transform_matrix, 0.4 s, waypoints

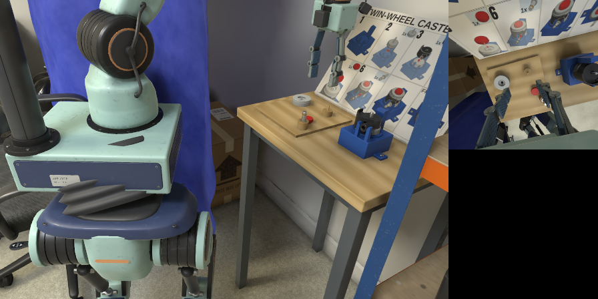R 297 -467 944, 0 0 -100, -88 -47 0, 67. Base. Camera -595 -193 1250, 85 -1 -52, 0 -100 2
matrix: 0.474 -0.881 0.000 0.297 -0.881 -0.474 0.000 -0.467 0.000 0.000 -1.000 0.944; gripper: 0.067
base: 0.000 0.000 0.000

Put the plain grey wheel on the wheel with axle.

matrix: 0.482 -0.876 0.000 0.364 -0.876 -0.482 0.001 -0.438 -0.001 -0.001 -1.000 0.902
